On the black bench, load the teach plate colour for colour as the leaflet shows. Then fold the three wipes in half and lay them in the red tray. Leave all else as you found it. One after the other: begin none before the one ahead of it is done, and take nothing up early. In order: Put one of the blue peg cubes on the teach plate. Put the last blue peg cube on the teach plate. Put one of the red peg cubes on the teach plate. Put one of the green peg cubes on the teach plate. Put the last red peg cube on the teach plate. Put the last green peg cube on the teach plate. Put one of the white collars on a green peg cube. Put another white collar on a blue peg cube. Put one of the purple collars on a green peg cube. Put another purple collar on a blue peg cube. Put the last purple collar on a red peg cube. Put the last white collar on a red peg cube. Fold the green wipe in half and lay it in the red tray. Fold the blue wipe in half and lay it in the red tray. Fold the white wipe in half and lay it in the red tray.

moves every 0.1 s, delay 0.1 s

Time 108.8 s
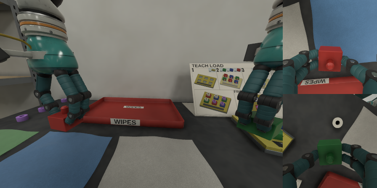C515 R553525294499600500410500457038t500472645i512528646m488528646e614447253 L453526302500600500403500526039t500528645i512473646m488473646e387449275 E505515

B507467484
B507465483
R501500500 B507464482
B507463482
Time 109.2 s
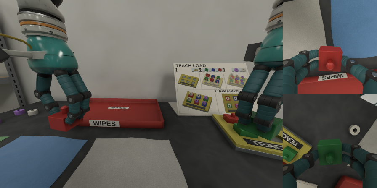C515 R553525294499600500410499457038t500472645i512528646m488528646e614447253 L453526302500600500403500526039t500528645i512473646m488473646e387449275 E505515

B507463482
B507462481
B507461481
B507461481
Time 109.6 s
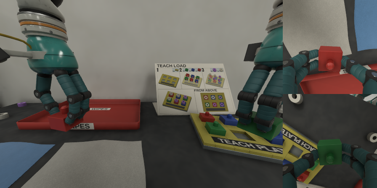C515 R553525294499600500410499457038t500472645i512528646m488528646e617447252 L453526302500600500403500526039t500528645i512473646m488473646e390449276 E505515

B507462481
B507463481
B507463482
B507464483
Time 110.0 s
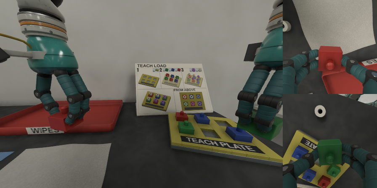C515 R553525294499600500410499457038t500472645i512528646m488528646e614447253 L453526302500600500403500526039t500528645i512473646m488473646e387449275 E505515

B507466483
B507468484
B506469485
B505472486
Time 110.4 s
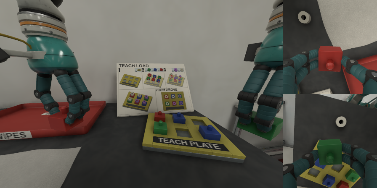C515 R553525294499600500410499457038t500472645i512528646m488528646e614447253 L453526302500600500403500526039t500528645i512473646m488473646e387449275 E505515

B505474487
B505477489
B504479490
B504482491
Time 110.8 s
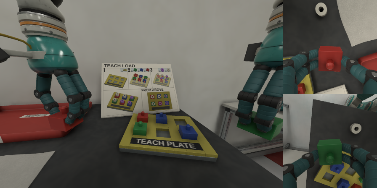C515 R553525294499600500410499457038t500472645i512528646m488528646e614447253 L453526302500600500403500526039t500528645i512473646m488473646e387449275 E505515

B503485493
B502489495
B502492496
B501495497
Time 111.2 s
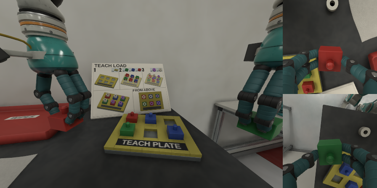C515 R553525294499600500410499457038t500472645i512528646m488528646e614447253 L453526302500600500403500526039t500528645i512473646m488473646e387449275 E505515

hold
hold
hold
hold
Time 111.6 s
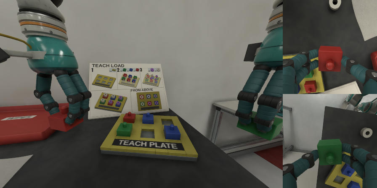C515 R553525294499600500410499457038t500472645i512528646m488528646e614447253 L453526302500600500403500526039t500528645i512473646m488473646e387449275 E505515

hold
R500500501
R496501506500502500500
R490503514500505500500
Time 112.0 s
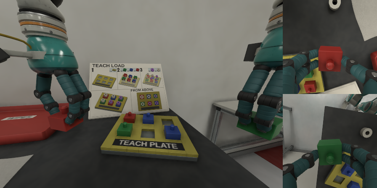C515 R553525294499600500410499457038t500472645i512528646m488528646e614447253 L453526302500600500403500526039t500528645i512473646m488473646e387449275 E505515

R485505523500507500500
R481507529500509500500
R479508531500510500500
R479507531500510500500
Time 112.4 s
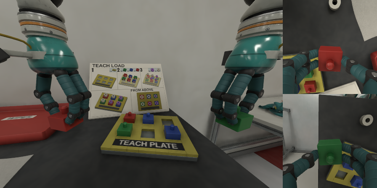C515 R547528303500600500406500467038t500472645i512528646m488528646e607449261 L453526302500600500403500526039t500528645i512473646m488473646e387449275 E505515

R480507530500510500500
R480507531500510500500
R480508531501510500500 Lt500480493i500514496m500515496
R480508531501510500500
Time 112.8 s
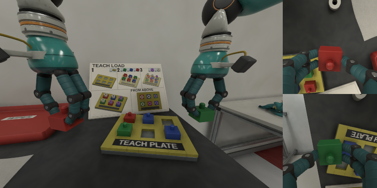C515 R538531317500600499402500482038t500472645i512528646m488528646e595452272 L453526302500600500403500526039t500528645i512473646m488473646e387449275 E505515

R480507531500510500500
R480507531500510501500
R481509529501511500500
R482512527501511500500
